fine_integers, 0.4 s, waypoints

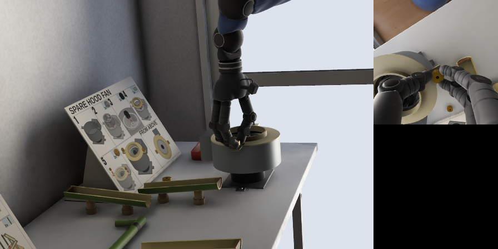R 707 -173 952, 0 0 -100, 39 92 0, 12, tips 0 -18 176, 15 16 177, -15 17 177. Base. Camera 38 1237 1412, 48 -84 -26, -87 -48 -9
70708,-17320,95174,6189,30783,-48,1190,0,-1766,17579,1517,1614,17705,-1517,1735,17695,0,0,0

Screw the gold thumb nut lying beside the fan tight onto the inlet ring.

70688,-17202,95131,12441,28872,-18,0,0,-931,17238,1517,1103,17503,-1517,1122,17492,1,1,5
